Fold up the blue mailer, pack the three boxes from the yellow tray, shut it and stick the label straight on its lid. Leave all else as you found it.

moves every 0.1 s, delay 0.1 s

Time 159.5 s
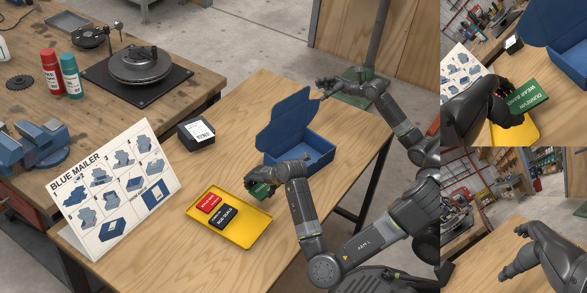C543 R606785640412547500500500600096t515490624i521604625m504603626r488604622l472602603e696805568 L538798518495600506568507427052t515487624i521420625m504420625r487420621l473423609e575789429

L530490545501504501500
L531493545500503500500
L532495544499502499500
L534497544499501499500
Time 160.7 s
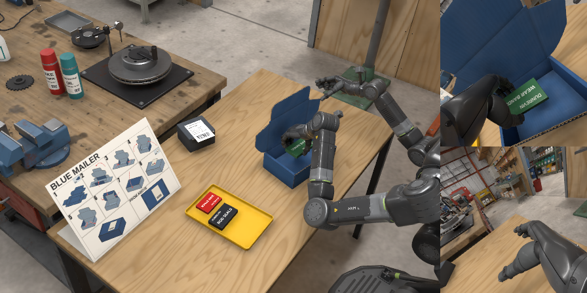C543 R606786640412547500500500600096t515490624i521604625m504603626r488604622l472602603e696805568 L574798567499600501565501424052t515487624i521420625m504420625r487420621l473423609e581788478

L503527503e504507495
L502533501
L501536499
L500534499
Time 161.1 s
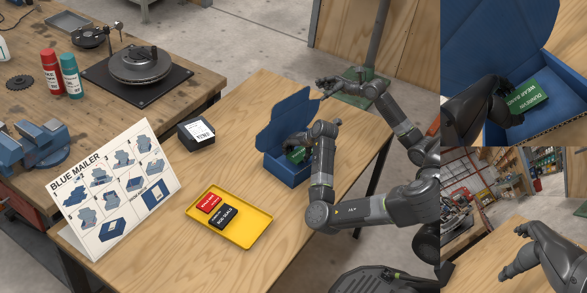C543 R606785640412547500500500600096t515490624i521604625m504603626r488604622l472602603e696805568 L576811569500600500565500424052t515487624i521420625m504420625r487420621l473423609e582790477

L500526498
R500499499 L500517498
L500507499
hold
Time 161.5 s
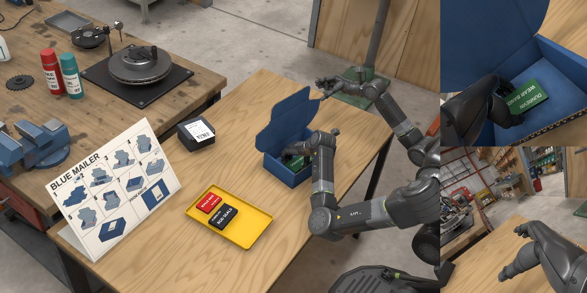C543 R606786640412547500500500600096t515490624i521604625m504603626r488604622l472602603e696805568 L576821568500600500565500424052t515487624i521420625m504420625r487420621l473423609e585794473

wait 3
R500498498
hold
hold
R500499499
hold
hold
Lt499489499i500506500m500503500r501501500
Lt501500500i500501500m500501500r500501500
Lt500501500i500499500m500499500r500499500l500499500
Lt500501500i500498500m500498500r500498500l500498500
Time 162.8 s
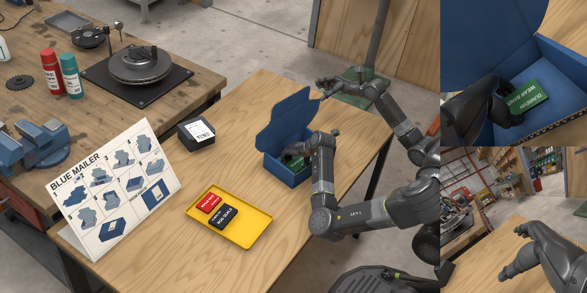C543 R606785640412547500500500600096t515490624i521604625m504603626r488604622l472602603e696805568 L576821568500600500565500424054t515489624i521420625m504420625r488420621l473423609e585794473

Lt500501500i500498500m500497500r500497500l500497500
Lt500502500i500497500m500497500r500497500l500496500
Lt500508500i500492500m500491500r500492500l500488500
Lt500513500i500487500m500484500r500487500l500484498
Lt500515500i500484500m500479499r500487500l500485495
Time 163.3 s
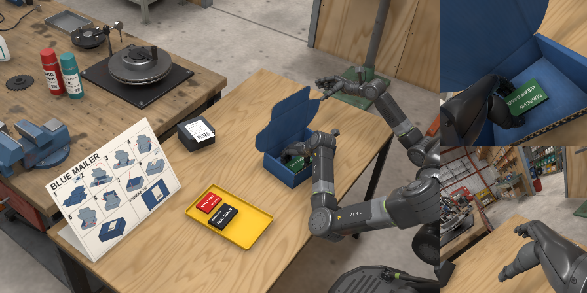C543 R606785640412547500500500600096t515490624i521604625m504603626r488604622l472602603e696805568 L576821568500600500565500424063t515493625i521415625m504415625r487415621l472415610e585794473

Lt500514499i500488500m500475498r500484500l500487494
Lm500487499r500489500
L500499499i500496499m500499500
Lm500506501r500498500
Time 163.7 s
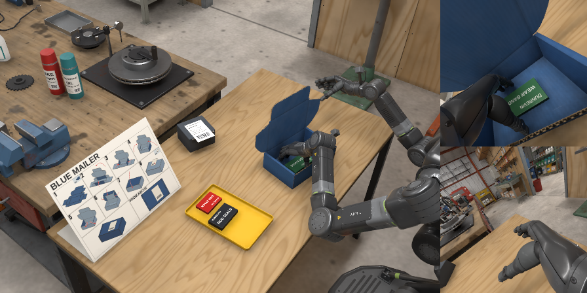C543 R606785640412547500500500600096t515490624i521604625m504603626r488604622l472602603e696805568 L576821568500600500565500424096t515511623i521398625m504388624r487396622l472397603e585795473

hold
hold
L500499499
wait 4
L500488499
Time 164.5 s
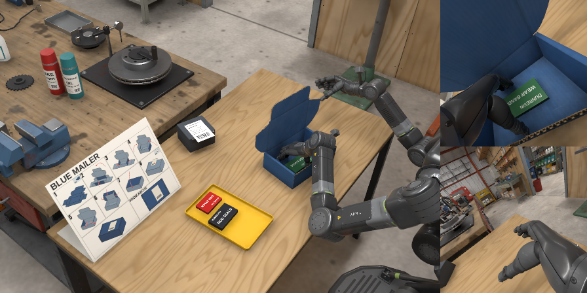C543 R606785640412547500500500600096t515490624i521604625m504603626r488604622l472602603e696805568 L576821568500600500565500424096t515512623i521395624m504394625r487393622l472396603e585794473

L500468499
L500454499
L501451499
L500457497
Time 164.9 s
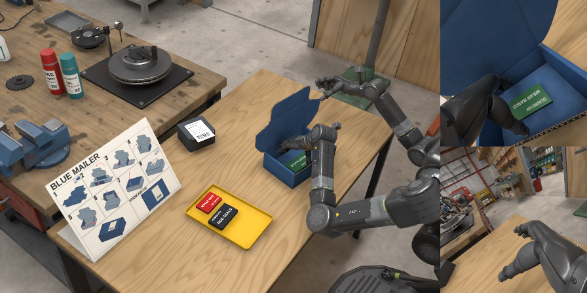C543 R606785640412547500500500600096t515490624i521604625m504603626r488604622l472602603e696805568 L575811568500600501565501424096t515512623i521395624m504394625r487393622l472396603e583791476

L498467494e490485507
L495477490
L492485485
L488491476
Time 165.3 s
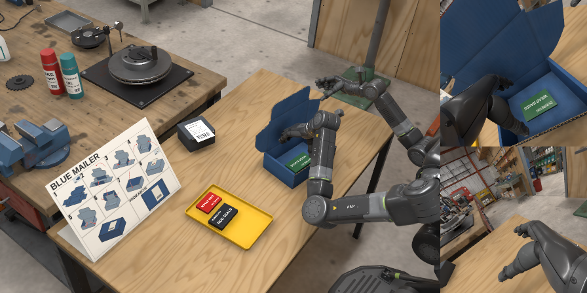C543 R606785640411547500500500600096t515490624i521604625m504603626r488604622l472602603e696805567 L574796566500600501565501424096t515512623i521395624m504394625r487393622l472396603e579786479

L481494466
L474496460501500501500
L468497458502500502500
L463499459503499502500
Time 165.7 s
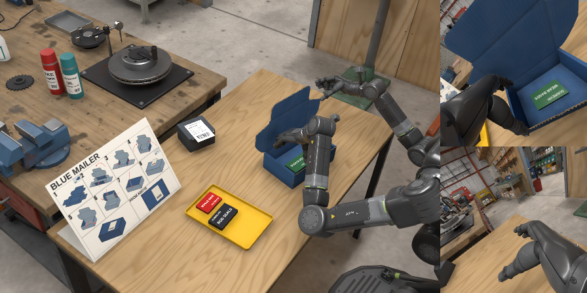C543 R606785640411547500500500600096t515490624i521604625m504603626r488604622l472602603e696805567 L567794554499600501565501424096t515512623i521395624m504394625r487393622l472396603e575786468

L460500461503496503500
L457501465503490502500
L456503470503482501500
L458504477502475500500
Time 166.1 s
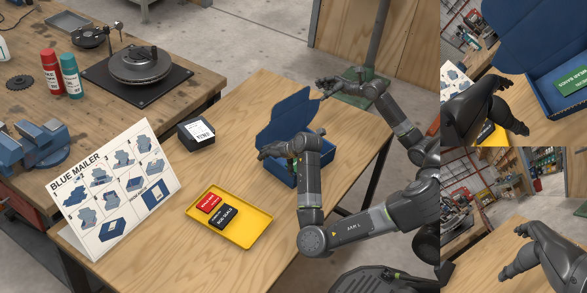C543 R606785640412547500500500600096t515490624i521604625m504603626r488604622l472602603e696805568 L550794538496600505569507428096t515512623i521395624m504394625r487393622l472396603e571787450

L463505484501472500500e498498502
L466505489501471499500
L468505490501471499500
L469504491501471499500
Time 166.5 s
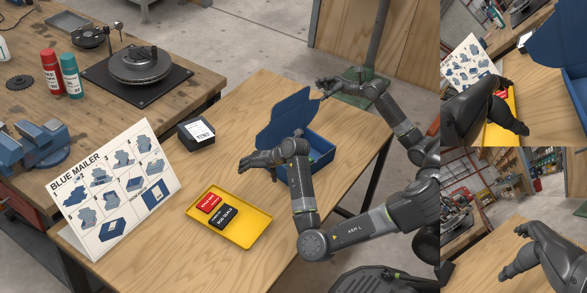C543 R606785640412547500500500600096t515490624i521604625m504603626r488604622l472602603e696805568 L533797531495600506591507459096t515512623i521395624m504394625r487393622l472396603e571786449

L469504491501471499500
L469504491501471499500
L469504491501471499500
L469505491501471499500
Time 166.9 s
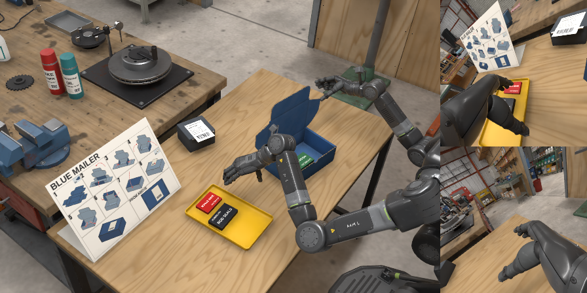C543 R606785640412547500500500600096t515490624i521604625m504603626r488604622l472602603e696805568 L519799527495600506600505500096t515512623i521395624m504394625r487393622l472396603e571785457

L469505491501472499500
L468504491501471499500
L468504491501471499500
L469504491501472499500
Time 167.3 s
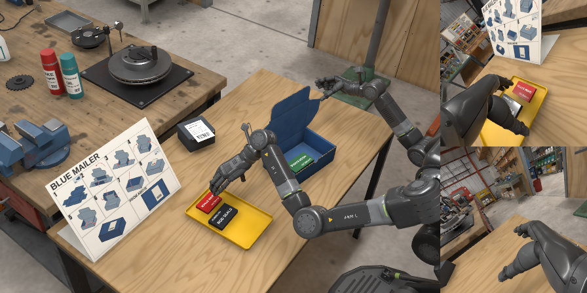C543 R606785640412547500500500600096t515490624i521604625m504603626r488604622l472602603e696805567 L506801524495600505591503541096t515512623i521395624m504394625r487393622l472396603e570780468

L470504491501473499500
L476503493501478499500
L488501496500488500500
hold
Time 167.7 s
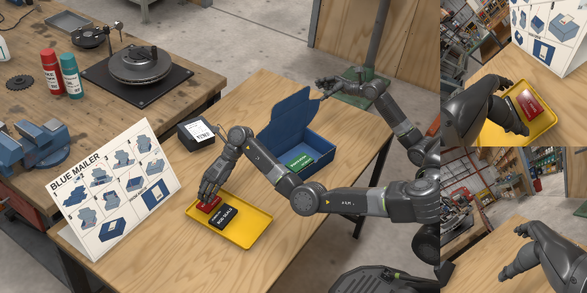C543 R606785640412547500500500600096t515490624i521604625m504603626r488604622l472602603e696805567 L493804521496600504569500572096t515512623i521395624m504394625r487393622l472396603e568768480

hold
hold
hold
hold
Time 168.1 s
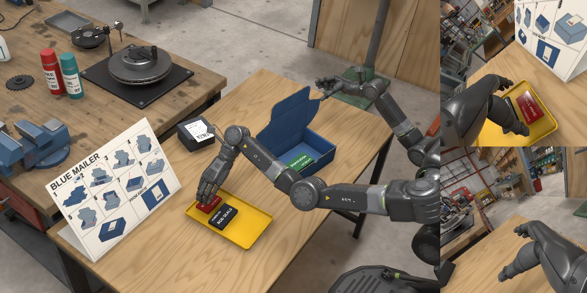C543 R606785640412547500500500600096t515490624i521604625m504603626r488604622l472602603e696806567 L492804520495600504567500574096t515512623i521395624m504394625r487393622l472396603e568767482

R501499500
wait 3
L500508499500500499500
L499518499
L499524500
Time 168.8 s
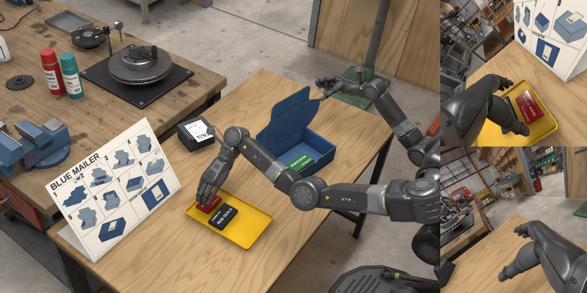C543 R606785640412547500500500600096t515490624i521604625m504603626r488604622l472602603e696805568 L492806520496600504567500574096t515512623i521395624m504394625r487393622l472396603e568767482

L499523500499500500500
L500520500
L500517500500500500500
L501516499
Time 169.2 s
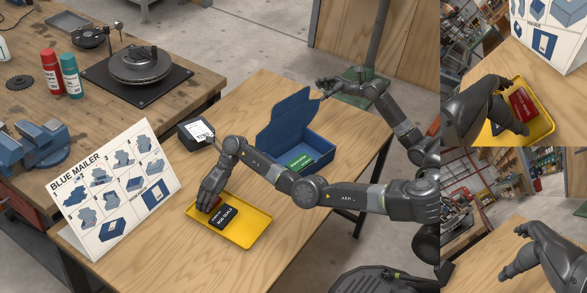C543 R606785640412547500500500600096t515490624i521604625m504603626r488604622l472602603e696805568 L492816520496600503567500574096t515512623i521395624m504394625r487393622l472396603e569767484

L501515499
L501510499
hold
hold
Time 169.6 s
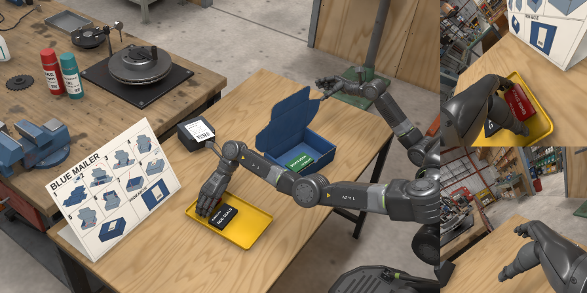C543 R606785640412547500500500600096t515490624i521604625m504603626r488604622l472602603e696805568 L491821520496600503567500574096t515512623i521395624m504394625r487393622l472396603e570767485

hold
Lt500492502i500503501m500504501r500502500l500502501
Lt500487502i500508501m500510501r500508500l500506503
Lt500486501i500512501m500513501r500512500l500508504
Lt500496500i500511500m500513501r500511500
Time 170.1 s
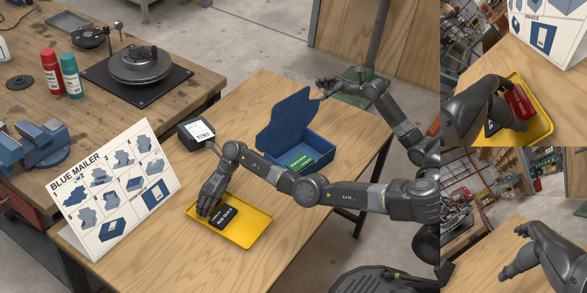C543 R606785640412547500500500600096t515490624i521604625m504603626r488604622l472602603e696805568 L491821520496600502567501574088t515502625i521402626m504397625r487399622l472401605e570767485

Li500499500m501500500r500503500l500502501
Lt500490501i500502501m500498500
Lt501480501i499506501m500499500
Lt501480501i499510502m500502501
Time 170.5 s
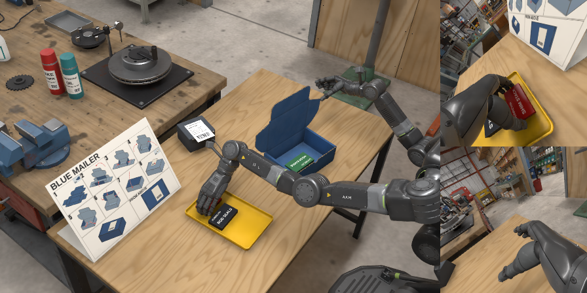C543 R606785640412547500500500600096t515490624i521604625m504603626r488604622l472602603e696805568 L491821520496600502567501574083t515499625i521402626m504401625r487404622l472404607e570767485

Lt501480500i499514501m500506500r500504500l500501500
Lt501482500i500516502l500502501
Li500516501
Li500515501r501505501
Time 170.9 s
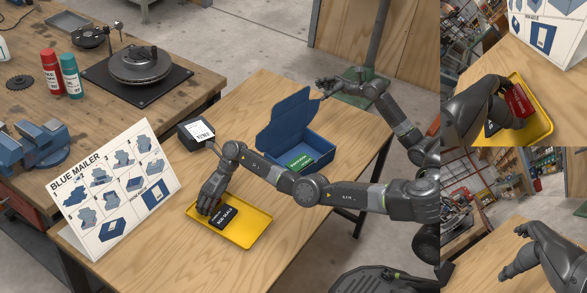C543 R606785640412547500500500600096t515490624i521604625m504603626r488604622l472602603e696805568 L491821520496600503567501574080t515498625i521402625m504403625r487404621l472405607e570767485

hold
hold
L502484500501501499500
L503469500501504500500t500480500i500513502r500503500
L505465500500513501500e494513476
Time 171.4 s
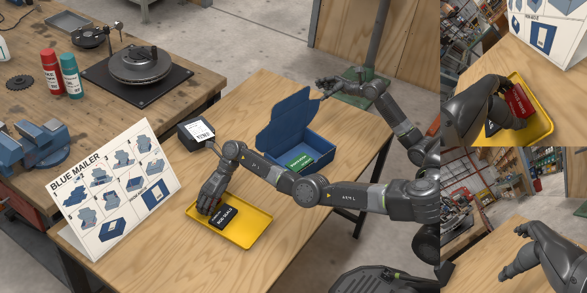C543 R606786640412547500500500600096t515490624i521604625m504603626r488604622l472602603e696806568 L492819520497600503567500574080t516499625i521403625m504404625r488405622l472406608e570768485

L510473500499521501500
L513481502499526502500
L514485503499528502500
L517487504499528502500
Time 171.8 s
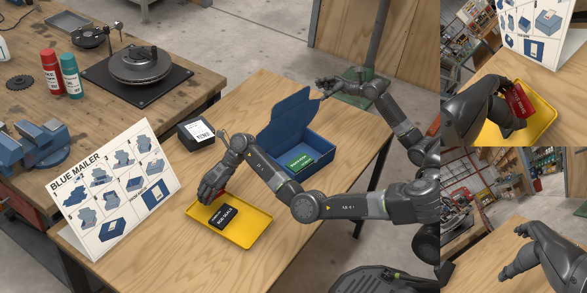C543 R606785640412547500500500600096t515490624i521604625m504603626r488604622l472602603e696805568 L495808521495600503584502554080t516499625i521403626m504404625r488405622l472406608e568775473

L521487505500528502500
L527488507500528502500
L533488508499528501500e502510472
L539489510499528501500e502508474
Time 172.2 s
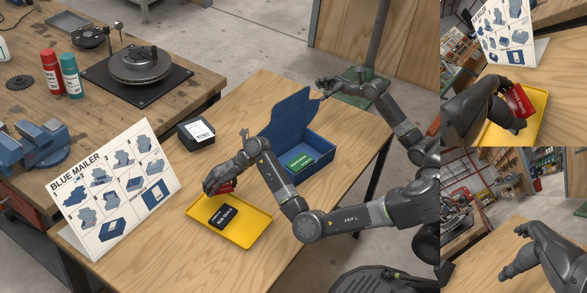C543 R606785640412547500500500600096t515490624i521604625m504603626r488604622l472602603e696805568 L503803523494600504599506516080t515499625i521403626m504404625r488405622l472406608e569782461

L542490511499527502500
L544490512500527502500
L544490512500528501500
L544490512499528501500
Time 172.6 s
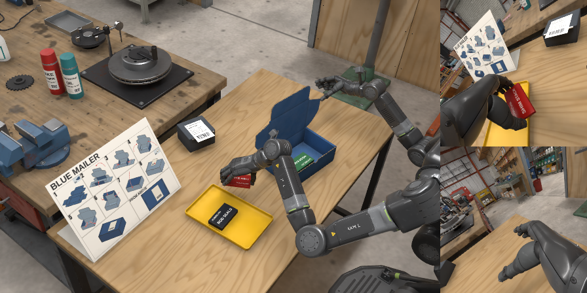C543 R606785640412547500500500600096t515490624i521604625m504603626r488604622l472602603e696805568 L520799528492600505597509476080t515499625i521403626m504404625r488405622l472406608e570786451

L544490512499528501500
L546491516499527501500
L547492521499525500500
L547494528499521499500
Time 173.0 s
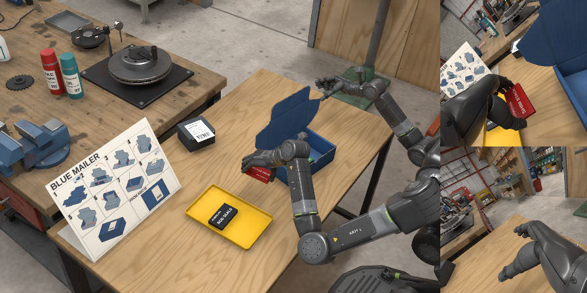C543 R606785640412547500500500600096t515490624i521604625m504603626r488604622l472602603e696805568 L538796533492599507579510440080t515499625i521403626m504404625r488405622l472406608e571787446

L544496533499516498500
L541499538499511497500e504500534
L538500541499506497500e506499540
L536501542498504496500
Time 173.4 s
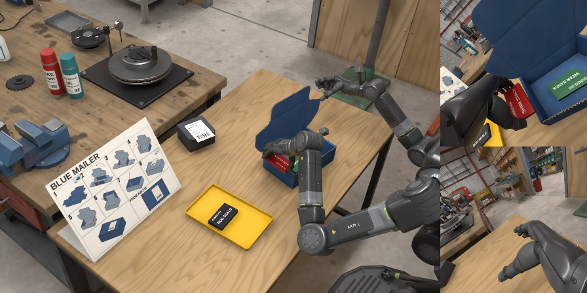C543 R606785640412547500500500600096t515490624i521604625m504603626r488604622l472602603e696805568 L557795546496600506562507422080t515499625i521403626m504404625r488405622l472406608e573788456

L535501541498504496500
L530502536499503497500
L526504529500502498500
L519509521500502499500
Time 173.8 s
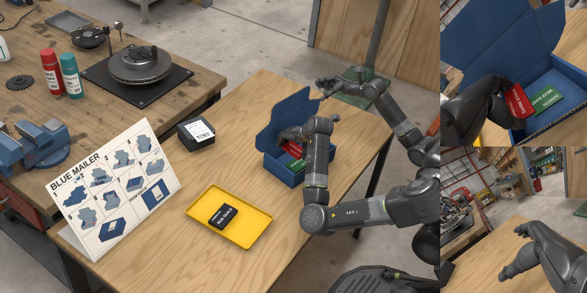C543 R606786640412547500500500600096t515490624i521604625m504603626r488604622l472602603e696805568 L572796563502600503558502418080t515499625i521403626m504404625r488405622l472406608e577787473

L513514514500501499500
L508522508500501499500
L504528504
L502533500
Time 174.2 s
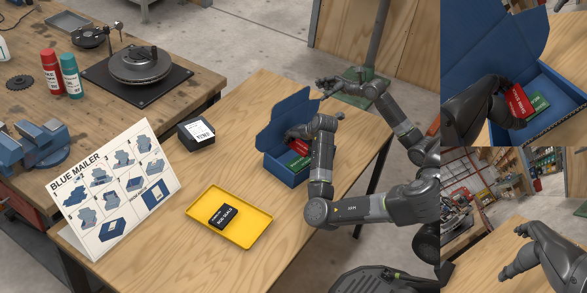C543 R606786640412547500500500600096t515490624i521604625m504603626r488604622l472602603e696805567 L578802571503600502556500417080t515499625i521403626m504404625r488405622l472406608e582789478

L500533499
L500528498
L500518499i499514501m501503501
L500508499
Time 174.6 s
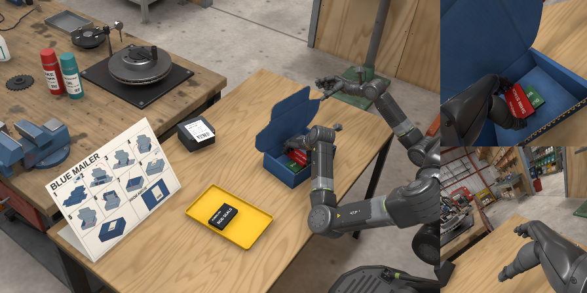C543 R606786640412547500500500600096t515490624i521604625m504603626r488604622l472602603e696805568 L578816571504600502556500417080t515499625i521403626m504404625r488405622l472406608e585794475

hold
hold
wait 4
R499498498
hold
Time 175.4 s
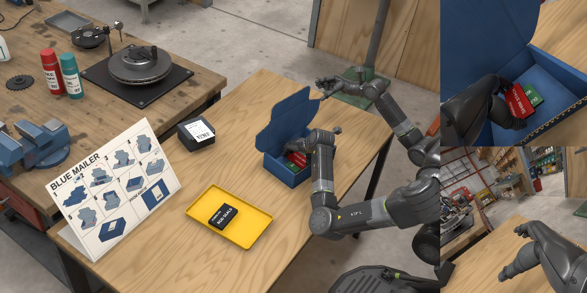C543 R606786640412547500500500600096t515490624i521604625m504603626r488604622l472602603e696805568 L578818571503600503556501417080t515499625i521403625m504403626r488405622l472406608e585794474

hold
hold
Rt500502501i500498501r500498499l500499501 Lt500490501i500507501m500501500r500502500
Rt500508502i500495501m500498500 Lt500499500i500500501m500501500r500500501
Rt500502501i500498501m500499500 Lt500501500i500499500m500499500r500499500l500499500
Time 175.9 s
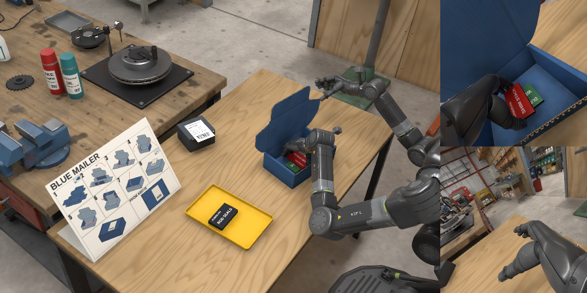C543 R606785640412547500500500600096t515491624i521603625m504603626r488603622l472602604e696805567 L578818571503600503556501417081t515499625i521403625m504403626r488405622l472406608e585794474

Rt500507502i500498501m500498500 Lt500501500i500499500m500498500r500498500l500498499
Rt500497500i500505499m500499500 Lt500502500i500498500m500497500r500497500l500497499
Rt500501500 Lt500502500i500498500m500497500r500497500l500496498
Rt500506501i500499500m500498500 Lt500507500i500496500m500496500r500494500l500493496
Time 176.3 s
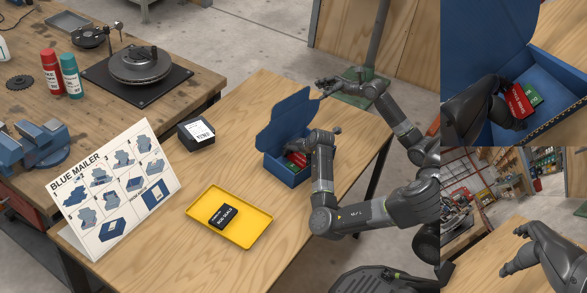C543 R606785640412547500500500600089t515496625i521599626m504601625r488602621l472601604e696805567 L578818571503600503556500417085t515501625i521400625m504401626r487403622l472406607e585794474

Rt500512502i500496501m500497500 Li500498500l500494497
hold
Rt500490498i500506498m500502500 Lt500502500
hold
